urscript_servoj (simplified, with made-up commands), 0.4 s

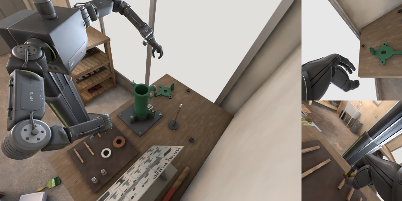R joints 73 65 -120 115 101 -63 -114, 249 -257 61, 0 -1 -100, -90 44 -1, 3, tips 14 27 104, 15 49 105, 5 37 53, -8 34 48, -18 34 43. L joints 102 73 -123 108 55 -41 53, 521 358 202, 0 0 -100, -100 0 0, 25, tips 12 -20 104, 20 -58 105, 5 -58 105, -9 -34 56, -18 -33 50. Torso joints 800. Base. Camera 562 -610 839, -3 64 -77, 99 14 7
right: servoj([1.2689, 1.1347, -2.0883, 2.0128, 1.7657, -1.0974, -1.9928])
right: rq_move(244)
right: set_thumb([0.014, 0.027, 0.104])
right: set_index([0.015, 0.049, 0.105])
right: set_middle([0.005, 0.037, 0.053])
right: set_ring([-0.008, 0.034, 0.048])
right: set_little([-0.018, 0.034, 0.043])
left: servoj([1.7864, 1.2821, -2.1548, 1.8827, 0.9649, -0.7092, 0.9224])
left: rq_move(176)
left: set_thumb([0.012, -0.020, 0.104])
left: set_index([0.020, -0.058, 0.105])
left: set_middle([0.005, -0.058, 0.105])
left: set_ring([-0.009, -0.034, 0.056])
left: set_little([-0.018, -0.033, 0.050])
set_torso([0.800])
set_base([0.000, 0.000, 0.0000])

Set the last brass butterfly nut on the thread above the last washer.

right: servoj([1.2969, 1.2307, -2.0183, 2.0654, 1.8567, -1.0121, -1.7650])
right: rq_move(255)
right: set_thumb([0.016, 0.041, 0.100])
right: set_index([0.016, 0.035, 0.099])
right: set_ring([-0.008, 0.035, 0.047])
right: set_little([-0.018, 0.035, 0.043])
left: rq_move(175)
left: set_thumb([0.012, -0.021, 0.104])
left: set_little([-0.018, -0.033, 0.049])
set_base([0.000, 0.000, 0.0001])
